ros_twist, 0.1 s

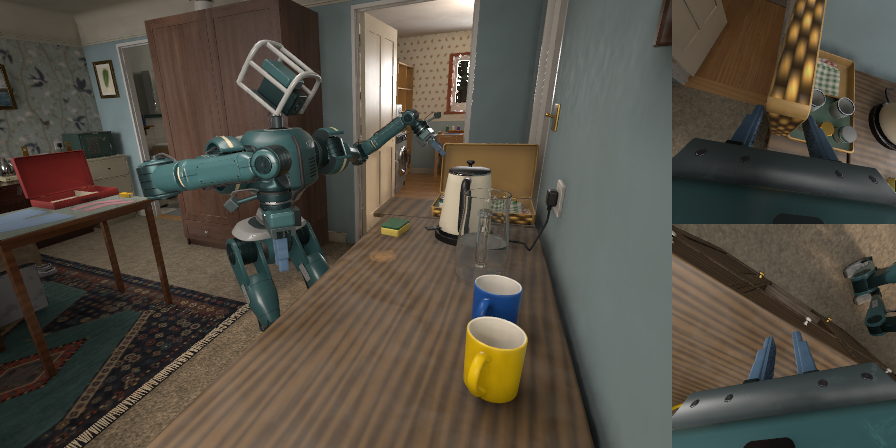R 528 -321 108, 1 0 -100, -94 35 -1, 25. L 272 653 209, 63 31 -71, 46 -89 3, 55. Base. Camera 1111 -657 413, -73 61 -32, 65 76 -4

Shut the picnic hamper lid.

right_twist: {linear: {x: 0.000, y: 0.000, z: 0.000}, angular: {x: 0.00, y: 0.00, z: 0.00}}
right_gripper: {position: 0.025}
left_twist: {linear: {x: 0.062, y: -0.112, z: 0.003}, angular: {x: 0.27, y: 0.21, z: -0.36}}
left_gripper: {position: 0.055}
cmd_vel: {linear: {x: 0.000, y: 0.000}, angular: {z: 0.00}}
